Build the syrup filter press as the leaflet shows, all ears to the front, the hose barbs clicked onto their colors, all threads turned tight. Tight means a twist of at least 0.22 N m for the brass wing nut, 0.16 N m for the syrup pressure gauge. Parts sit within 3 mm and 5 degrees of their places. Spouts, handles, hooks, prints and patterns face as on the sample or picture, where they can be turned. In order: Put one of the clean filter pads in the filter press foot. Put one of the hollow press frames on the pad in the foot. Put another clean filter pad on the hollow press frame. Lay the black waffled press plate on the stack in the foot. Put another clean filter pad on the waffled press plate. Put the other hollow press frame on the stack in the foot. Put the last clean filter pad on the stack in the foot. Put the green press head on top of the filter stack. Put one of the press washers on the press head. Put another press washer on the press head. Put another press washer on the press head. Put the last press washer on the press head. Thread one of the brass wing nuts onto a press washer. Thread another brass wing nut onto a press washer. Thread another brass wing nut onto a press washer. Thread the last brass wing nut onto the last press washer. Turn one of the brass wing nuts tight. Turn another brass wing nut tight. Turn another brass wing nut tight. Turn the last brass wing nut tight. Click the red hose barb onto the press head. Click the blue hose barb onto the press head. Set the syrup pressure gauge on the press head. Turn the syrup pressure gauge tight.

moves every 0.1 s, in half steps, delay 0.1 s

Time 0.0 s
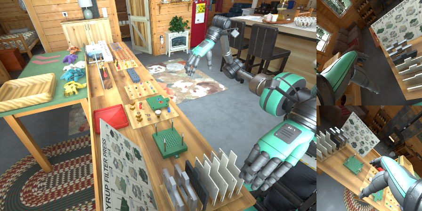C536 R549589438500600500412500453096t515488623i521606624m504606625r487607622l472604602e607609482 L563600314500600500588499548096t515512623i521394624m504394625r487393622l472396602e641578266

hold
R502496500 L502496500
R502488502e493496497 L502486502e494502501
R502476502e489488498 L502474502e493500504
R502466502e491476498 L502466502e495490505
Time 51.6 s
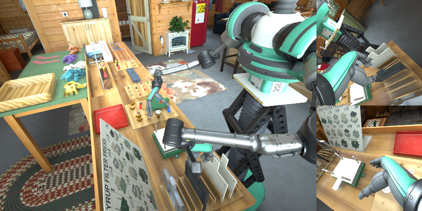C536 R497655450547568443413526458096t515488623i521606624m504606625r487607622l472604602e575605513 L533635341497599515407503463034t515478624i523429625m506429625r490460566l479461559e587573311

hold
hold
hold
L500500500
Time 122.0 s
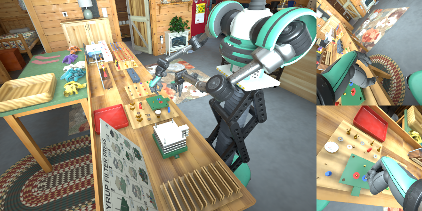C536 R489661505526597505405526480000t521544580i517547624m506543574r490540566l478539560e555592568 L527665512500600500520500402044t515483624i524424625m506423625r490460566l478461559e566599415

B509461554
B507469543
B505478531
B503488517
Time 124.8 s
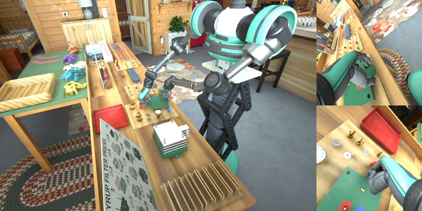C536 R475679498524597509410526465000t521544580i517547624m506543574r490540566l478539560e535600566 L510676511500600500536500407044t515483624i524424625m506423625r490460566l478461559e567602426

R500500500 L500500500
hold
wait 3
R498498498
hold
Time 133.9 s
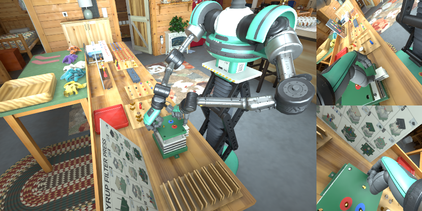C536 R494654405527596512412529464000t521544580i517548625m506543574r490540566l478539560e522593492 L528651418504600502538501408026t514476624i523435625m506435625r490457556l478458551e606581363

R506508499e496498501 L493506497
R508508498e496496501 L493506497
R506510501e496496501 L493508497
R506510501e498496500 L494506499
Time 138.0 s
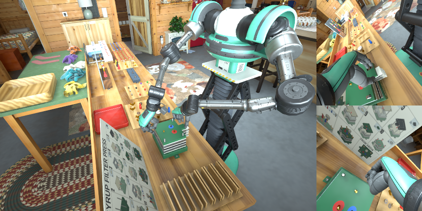C536 R488653405527595512412530464000t521544580i518546624m506543574r490540566l478539560e515584491 L530651418504600503540501408039t513482624i523429625m506428625r490457557l478458552e609581362

R491462526500498500500 L522470462515476486500t501502500r500502507l501503506
R491462533498494502500 L519494445524462480500t501500500r500501504l500501503
R490472539497488503500 L516508433528456477500t501499500m501500500r500500503l500500502
R493484543497484503500 L516510433527456476500r500500502l500500502
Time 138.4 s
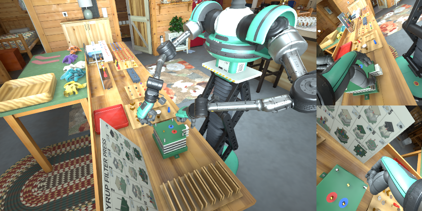C536 R485646412525596511413527459000t521544580i518546624m506543574r490540566l478539560e510583501 L535648408513597521562508422046t515484624i524423625m506423625r490459563l478460557e618577360

R496494546495484505500 L516510433527454476500r500500502
R497500544495482505500 L516510433528454477500e528488496
R499504543495480505500 L511512436526456478500r500501501l501500501
R499504543495482505500 L502516436526456478500r500501501
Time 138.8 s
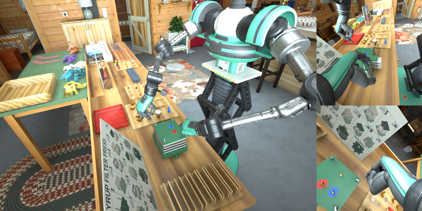C536 R485646421519598511418522446000t521544580i518546624m506543574r490540566l478539560e506585514 L538650394518587546586508450045t515483624i524423625m507423625r490459565l478460559e623575359

R497502542495482505500 L488522443528456477500
R497504542493482506500 L472526449528456477500
R497504544493482506500 L461528453525456476500r500500501
R497504544495480505500 L457528454525454476500
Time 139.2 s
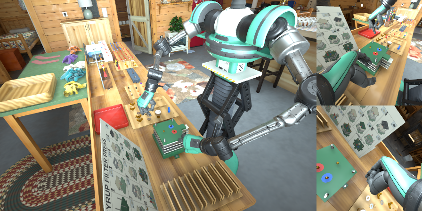C536 R484646430513599508426515435000t521544580i518546624m506543574r490540566l478539560e505585527 L533655383513572568598499482045t515483624i524423625m507423625r490460566l479460559e620581361

R496502540495482505500 L458528458524456478500
R498502537495484505500 L463528461522462481500
R499502531497486505500 L471522470517470486500
R499502523497490503500 L479514478512478489500
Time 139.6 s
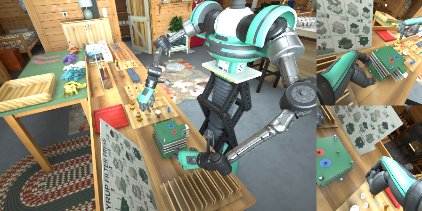C536 R483647438508600506434510426000t521544580i518546624m506543574r490540566l478539560e506584538 L524660375501558581599486509045t515483624i524423625m507423625r490460566l479460559e613587365

R499500513 L489508488507486492500
R499500504500498500500
hold
hold
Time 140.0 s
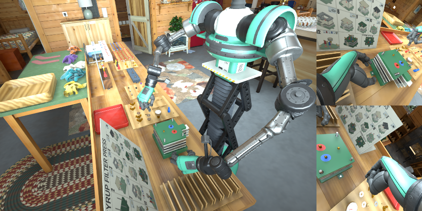C536 R483647440507600506436509424000t521544580i518546624m506543574r490540566l478539560e506584540 L523661374498555583597482515045t515483624i524423625m507423625r490460566l479460559e612587365

hold
Rt500500501i499503501
Rt500501511i498515504
Rt497487534i497536505
Rt495460542i498549501
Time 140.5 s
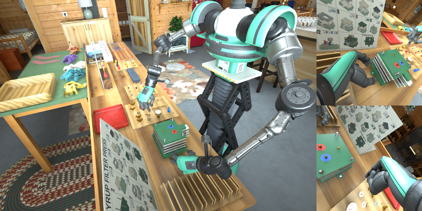C536 R483647440507600506436509424000t521545587i516555626m506543574r490540566l478539560e506584540 L523661374498556583597482515045t515483624i524423625m507423625r490460566l479460559e612587365

Rt495448529i500544496
Rt497457509l501500500
hold
Rt500492498
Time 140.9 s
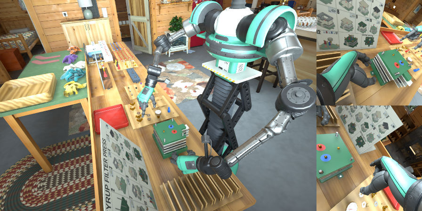C536 R483647440507600506436509424066t515493624i515604624m506543574r490540566l478539560e506584540 L523661374498556583597482515045t515483624i524423625m507423625r490460566l479460559e612587365

hold
hold
Rt500499500
R499502506498498500500t500510502i500497501
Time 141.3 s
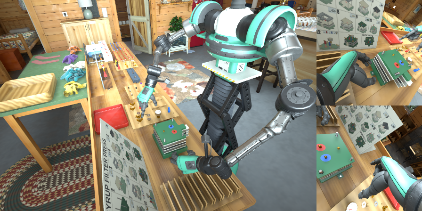C536 R483647440507600506436509424071t515488623i515606624m506543574r490540566l479539560e506584540 L523661374498556583597482515045t515483624i524423625m507423625r490460566l479460559e612587365

R495510522498494502500t500515502i500491502
R488524539497490503500t500515498i500489501
R483546555495486503500t500511493i500488499
R481562564495484505500t500511486i500489492
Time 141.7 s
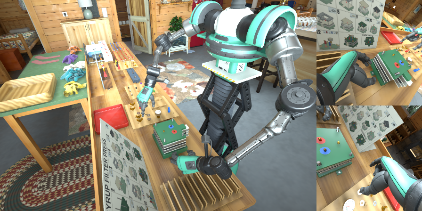C536 R480653447505600504441506419047t515506622i515593625m506543574r490540566l479539560e508584547 L523661373498556583597482515045t515483624i524423625m507423625r490460566l479460559e612587365

R482566565495484505500t501510485i500487485e516494546
R482562559495484505500t501511489i501489484
R484548547495488503500t500505495i501490490
R490532531497492503500t500503498
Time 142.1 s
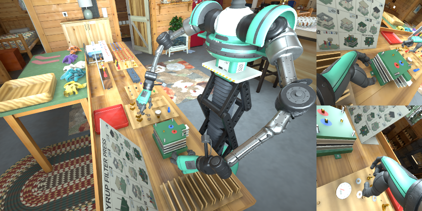C536 R476666460501600500451501413026t516518607i516577608m506543574r490540566l479539560e511583555 L523661374498556583597482515045t515483624i524423625m507423625r490460566l479460559e612587365

R495514515t500504499
Rt500503499i500498499l500500499
Rt500499500i500499500
Rt500501500
Rt500506499i501493498m500500498r500500498l500501499
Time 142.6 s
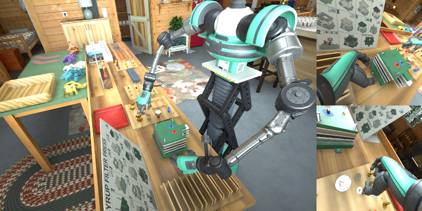C536 R476667462500600500452500412023t516520606i517573607m506543574r490540566l478539559e511583556 L523661374498556583597482515045t515483624i524423625m507423625r490460566l479460559e612587365

Rt500502500i500498500m500501500r500500499l501500500
Rt501503499i501495499m500500499
Rt500498501i499503502m500500501r500500501
hold
hold
